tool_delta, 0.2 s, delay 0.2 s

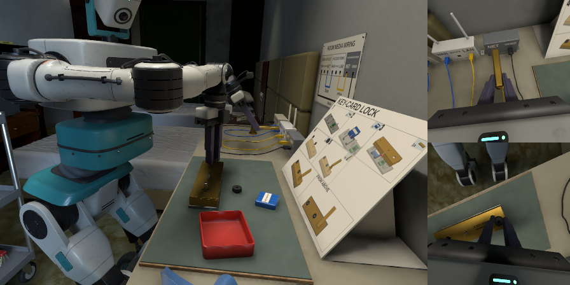R 7 284 739, 0 100 0, 60 0 80, 25. L 186 240 1005, 57 82 -5, -9 0 -100, 21. Base. Camera 344, 1 30 95, 100 -4 0

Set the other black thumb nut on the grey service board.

R500500498501500401490 L500500499500500500490 B500500500
